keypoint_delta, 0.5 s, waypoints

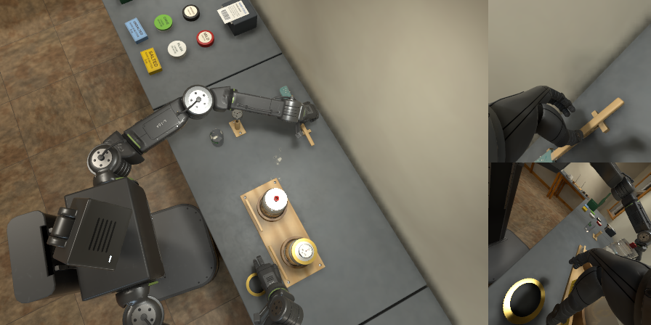R 63 1105 -49, 0 100 0, -38 0 93, 81, tips 13 -11 103, 20 89 104, 5 89 106, -8 34 55, -18 33 50. L 235 1133 499, -3 100 7, -90 0 -43, 32, tips 12 -17 105, 20 -61 105, 5 -61 105, -8 -34 55, -18 -33 50. Base. Camera 2009, 0 96 28, 100 0 0

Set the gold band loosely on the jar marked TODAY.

R484546464507499504492499497t500500501i500499500m500500500l500500500 L500500500504500502496500499t500499500i500501500m500500500r500500499l500500500 B500500500
